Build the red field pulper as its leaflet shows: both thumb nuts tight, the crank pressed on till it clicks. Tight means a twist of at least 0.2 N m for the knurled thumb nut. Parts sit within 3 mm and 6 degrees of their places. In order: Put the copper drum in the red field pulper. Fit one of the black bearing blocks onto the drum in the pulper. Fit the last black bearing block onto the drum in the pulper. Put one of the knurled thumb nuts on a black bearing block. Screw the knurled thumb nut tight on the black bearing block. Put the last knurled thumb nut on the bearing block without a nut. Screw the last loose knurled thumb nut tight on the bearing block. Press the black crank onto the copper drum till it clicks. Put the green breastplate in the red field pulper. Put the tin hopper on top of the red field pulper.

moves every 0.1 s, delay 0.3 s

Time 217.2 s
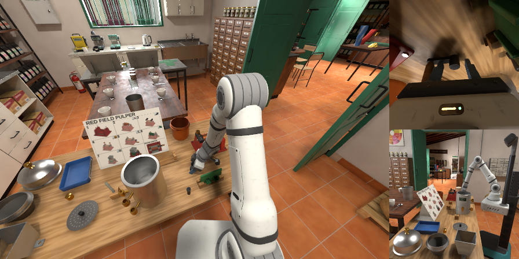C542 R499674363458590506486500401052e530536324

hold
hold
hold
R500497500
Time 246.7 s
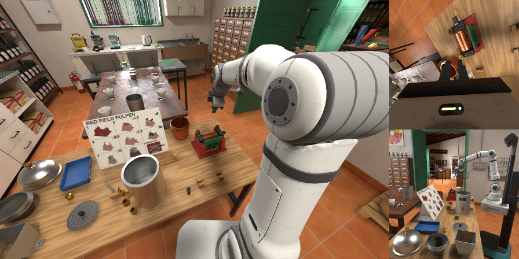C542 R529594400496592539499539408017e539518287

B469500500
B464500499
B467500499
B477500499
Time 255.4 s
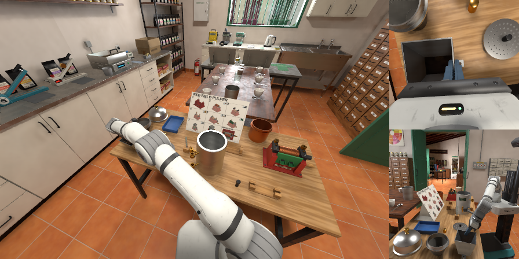C542 R411661406518591538590501456003e469584325

R500482500
R500474500
R499473500
R499477500
R500486500
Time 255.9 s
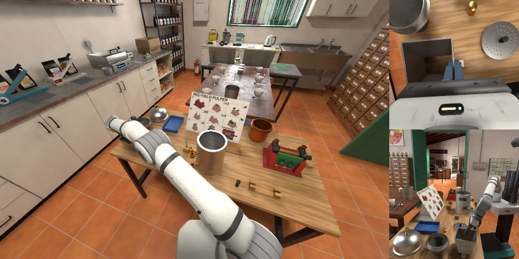C542 R412657406518591537590500456003e469582325

R500494500
hold
hold
hold
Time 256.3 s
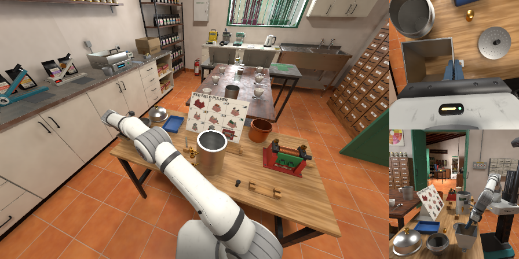C542 R412649406518591537590500456003e470579324

R506496500502504502500
R514492500503509505500
R526486500504516509500
R537482500504523512500
R547477500505530516500
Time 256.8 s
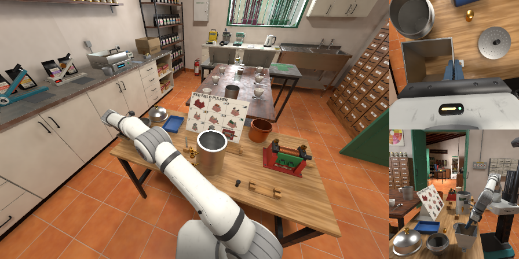C542 R412649406518591538589501454003e471578324

R554474500506534518500
R557473499506536518500
R557474499505537518500
R556474500505537519500
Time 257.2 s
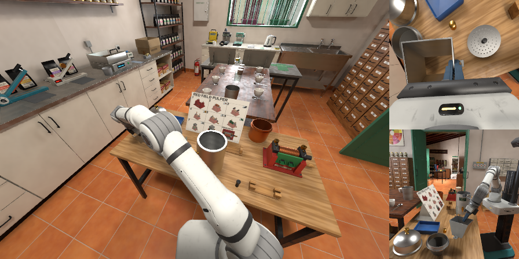C542 R424644406516591538573516433003e481560322

R556473501505536519500
R556473500504536519500
R556474500503537518500
R557474500503537518500
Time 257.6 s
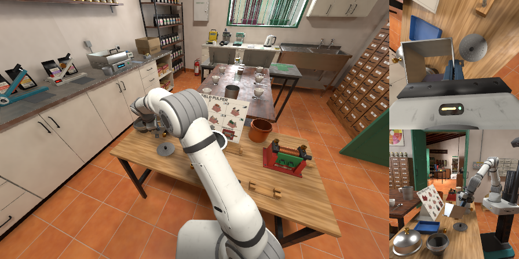C542 R451632406510591539515538408003e499542316

R556473501503536519500
R556473500503536519500
R556473501502536518500
R556474501501536518500
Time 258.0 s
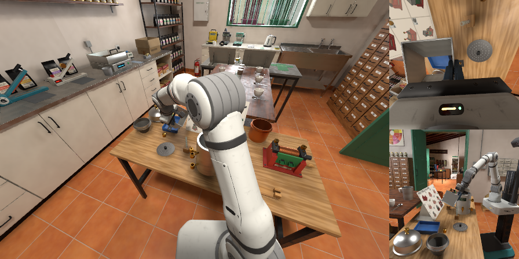C542 R475621406506592539455538419003e515530309

R556474501501537518500
R557474500501537518500
R557475499500536518500
R557480497500537518500
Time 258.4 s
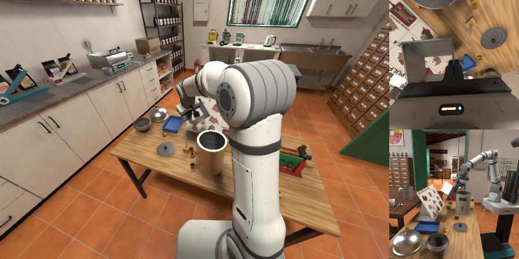C542 R499610407501592540412520456003e528523301

R557486495500538517500
R558493490500539516500
R559500486499540515500
R560504483499541515500
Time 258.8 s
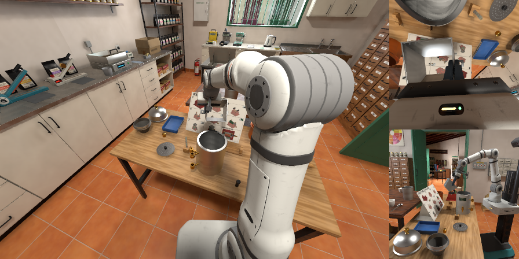C542 R523600406497592540401492510003e537520294

R560507482499542515500
R560508481500542515500
R559508481500542514500
R559508481500542514500
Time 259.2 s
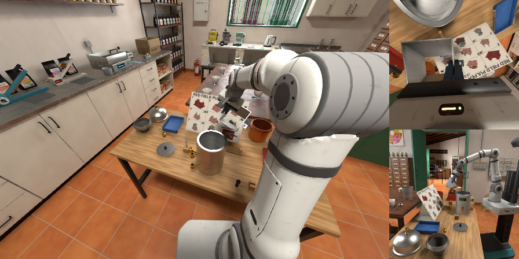C542 R548600401498591541428470563003e543518288

R560508482501542515500
R560508482501542515500
R560508481501542515500
R560508481502542514500
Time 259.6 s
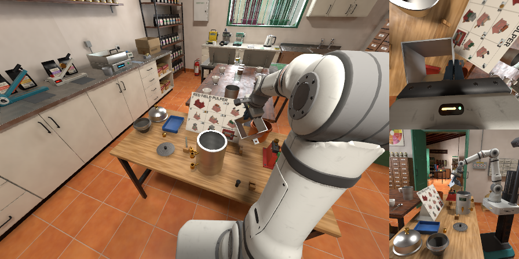C542 R574603393502591541486460590003e548518285

R560508482503542514500
R559508482503542515500
R560508482503541515500
R560508482504541515500
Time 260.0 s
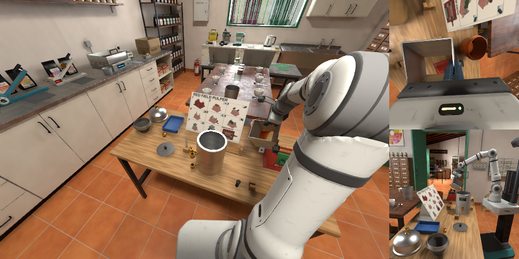C542 R600607385506591541550462577003e554518286

R559508482504542515500
R557509482504540515500
R553510483505537514500
R544514486504530511500
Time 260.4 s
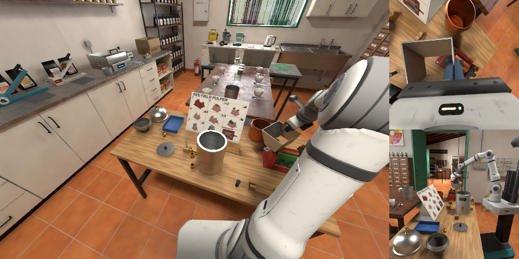C542 R625611377510591541592476530003e563521288

R532517490503523507500
R517519495502513504500
R507518498501505502500
R502514499
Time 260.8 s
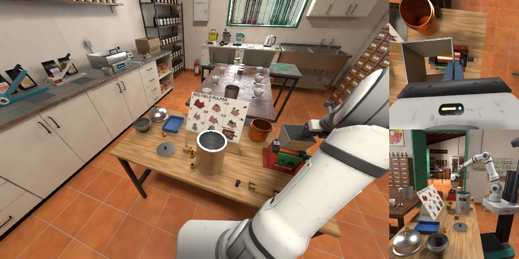C542 R647615370514590541597496477003e574525292

R500509500
R499504500
hold
hold
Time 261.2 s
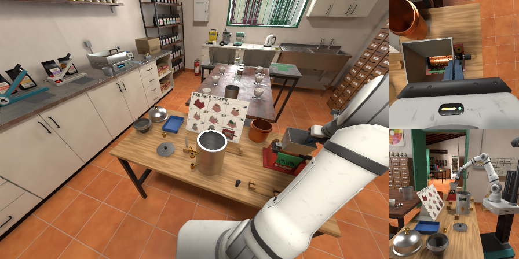C542 R653623369515590540594500465003e579527294

R499499500500501501500
hold
hold
hold
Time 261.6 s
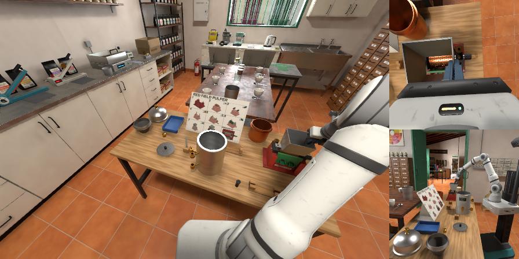C542 R652625369515590540594499465003e579528294

R500500499
R500501498
R500502498
R500503498
R499505498499500500500
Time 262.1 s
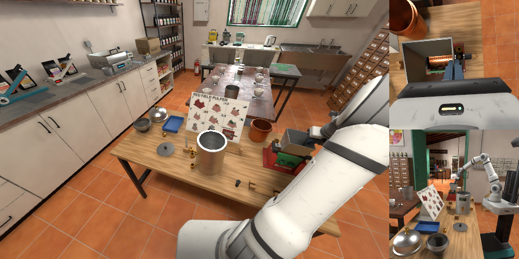C542 R652625369515590540593500464003e579528294

R499506499
R500506500
R500506500
R500506499
